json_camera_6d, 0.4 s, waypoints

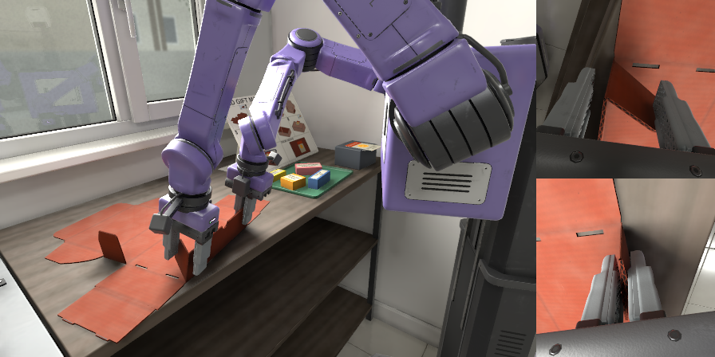R -59 89 745, -18 88 44, 88 35 -33, 12. L -154 149 585, -17 88 43, -88 -33 33, 56. Base. Camera 382, -4 -94 -35
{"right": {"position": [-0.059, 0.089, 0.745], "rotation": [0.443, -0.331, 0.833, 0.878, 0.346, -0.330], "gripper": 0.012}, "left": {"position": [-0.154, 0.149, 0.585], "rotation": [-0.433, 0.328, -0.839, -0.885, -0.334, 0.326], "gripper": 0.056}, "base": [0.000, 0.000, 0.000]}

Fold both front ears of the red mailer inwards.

{"right": {"position": [-0.060, 0.090, 0.745], "rotation": [0.437, -0.332, 0.836, 0.882, 0.340, -0.326], "gripper": 0.000}, "left": {"position": [-0.132, 0.144, 0.603], "rotation": [-0.437, 0.330, -0.837, -0.883, -0.338, 0.327], "gripper": 0.000}, "base": [-0.001, 0.000, 0.000]}
